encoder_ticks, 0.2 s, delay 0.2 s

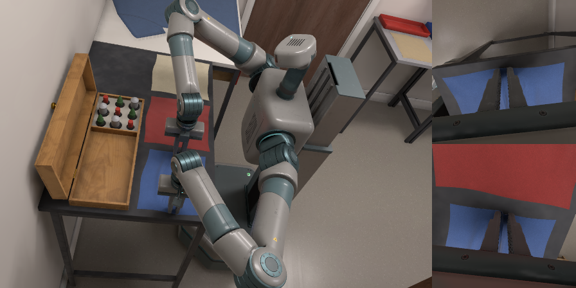R joints 121 -2 -103 111 -65 67 15, 390 127 13, 0 0 -100, -100 0 0, 14. L joints 126 72 -113 136 -74 90 -28, 395 357 13, 0 0 -100, 100 -1 0, 13. Torso joints 464. Base. Camera 510 915 1054, -19 -62 -76, -97 2 23
3420,2020,877,3314,1311,2812,2221,14,3484,2868,759,3599,1202,3076,1726,13,464,0,0,2048

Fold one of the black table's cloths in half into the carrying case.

3418,2021,876,3314,1311,2811,2221,8,3482,2863,758,3599,1200,3077,1730,8,464,0,0,2048
